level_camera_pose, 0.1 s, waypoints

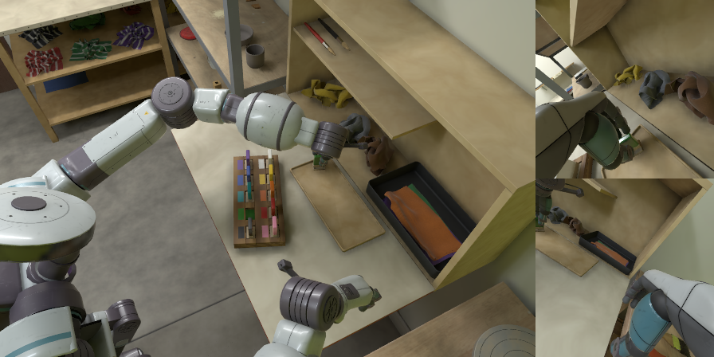R 167 940 339, 0 100 0, 90 0 43, 74, tips 21 10 153, 30 105 154, 5 106 155. L 169 1022 871, 0 100 5, 10 5 -99, 23, tips 22 -36 153, 30 -80 155, 6 -80 154. Base. Camera 1088, 0 80 61, 100 0 0
R542735335500600500590500543074t500500500i500500500m500500500 L542756468500600505510505401023t500500500i500500500m500500500 B500500500

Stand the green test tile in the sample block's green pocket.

R542735335501600501590498543074 L542757468500600506509506401024t500501500m500501500
